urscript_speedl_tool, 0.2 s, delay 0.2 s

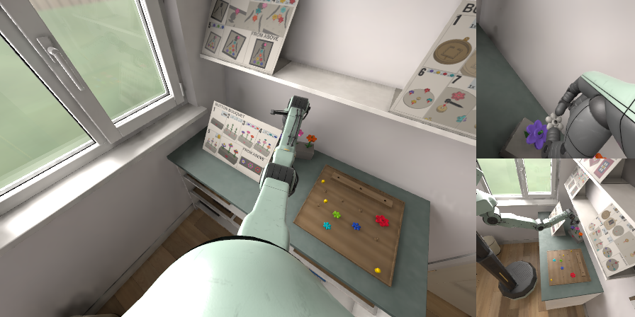R 256 630 745, 0 100 2, 26 -2 97, 13, tips 22 33 129, 24 78 131, 8 54 77, -13 51 69. Base. Camera 1618, 0 77 64, 100 0 0

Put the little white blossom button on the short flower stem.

speedl(in_tool([0.004, -0.003, 0.064, 0.18, -0.03, 0.10]), a=5)
rq_move(232)
set_thumb([0.000, 0.000, 0.000])
set_index([0.000, 0.000, 0.000])
set_middle([0.000, 0.000, 0.000])
set_ring([0.000, 0.000, 0.000])
set_base([0.000, 0.000, 0.00])
